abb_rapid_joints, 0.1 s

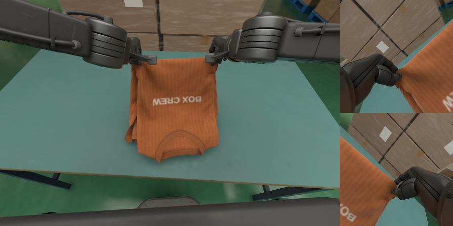R joints 114 55 -105 130 51 -72 82, 511 -160 263, 27 2 -96, 96 3 27, 1, tips 13 36 103, 18 51 107, 0 48 106, -10 40 103, -23 41 92. L joints 134 30 -127 125 56 -59 103, 516 73 264, 28 -2 -96, -96 7 -28, 0, tips 17 -40 101, 16 -52 106, 4 -47 104, -11 -43 102, -23 -44 92. Torso joints 690. Base. Head -3 55. Camera 125 -4 549, 57 -3 -82, -5 -100 0
T_ROB_R: MoveAbsJ [114.3,55.2,-105.0,130.1,51.4,-71.5,82.4], vmax, fine, tool0;
T_ROB_R: g_MoveTo 1.1;
T_ROB_R: Set_thumb [13.4,35.8,103.2];
T_ROB_R: Set_index [17.9,51.1,106.9];
T_ROB_R: Set_middle [0.1,47.9,106.2];
T_ROB_R: Set_ring [-10.4,40.1,102.5];
T_ROB_R: Set_little [-22.8,41.4,92.2];
T_ROB_L: MoveAbsJ [134.4,30.3,-127.1,124.9,55.7,-59.1,103.5], vmax, fine, tool0;
T_ROB_L: g_MoveTo 0.0;
T_ROB_L: Set_thumb [17.4,-40.1,101.4];
T_ROB_L: Set_index [15.8,-52.4,106.3];
T_ROB_L: Set_middle [3.8,-47.4,104.1];
T_ROB_L: Set_ring [-10.9,-43.0,101.8];
T_ROB_L: Set_little [-23.2,-44.3,91.7];
Set_torso [690.1];
Set_base [0.0,0.0,0.0];
Set_head [-3.0,55.1];

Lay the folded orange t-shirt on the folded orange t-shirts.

T_ROB_R: MoveAbsJ [111.7,52.6,-106.1,123.9,53.1,-68.6,79.5], vmax, fine, tool0;
T_ROB_R: g_MoveTo 0.0;
T_ROB_R: Set_thumb [18.2,67.4,83.4];
T_ROB_R: Set_index [16.1,26.0,94.9];
T_ROB_R: Set_middle [4.4,35.5,100.0];
T_ROB_R: Set_ring [-10.3,39.8,102.4];
T_ROB_R: Set_little [-22.9,41.3,92.2];
T_ROB_L: MoveAbsJ [129.9,29.2,-127.1,118.5,57.9,-56.1,98.7], vmax, fine, tool0;
T_ROB_L: Set_thumb [18.0,-65.4,84.5];
T_ROB_L: Set_index [16.6,-28.4,95.9];
T_ROB_L: Set_middle [3.8,-40.4,100.1];
T_ROB_L: Set_ring [-10.9,-43.5,101.8];
Set_base [0.2,0.0,0.0];
Set_head [-3.0,55.0];
